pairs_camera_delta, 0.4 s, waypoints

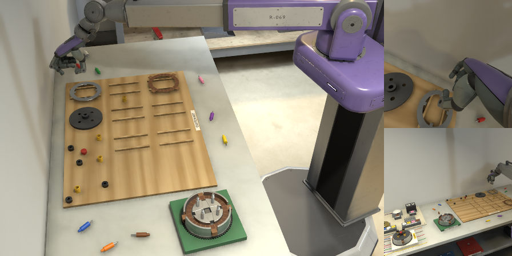R -400 -173 1528, 2 88 48, -99 8 -9, 15, tips 17 24 104, 17 72 105, 6 36 87, -8 31 78, -18 32 70. Base. Camera 1847, 0 -74 -67

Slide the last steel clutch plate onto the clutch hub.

position x=-6 y=+48 z=+56 rotation rx=+0.5 ry=+0.7 rz=+0.4 grip=-1 thumb thumb_x=+0 thumb_y=-1 thumb_z=+0 index index_x=+0 index_y=+0 index_z=+0 middle middle_x=-1 middle_y=+0 middle_z=-1 ring ring_x=+0 ring_y=+0 ring_z=-1 little little_x=+0 little_y=+0 little_z=+0 | base forward=+0 left=+0 turn_left=+0.0
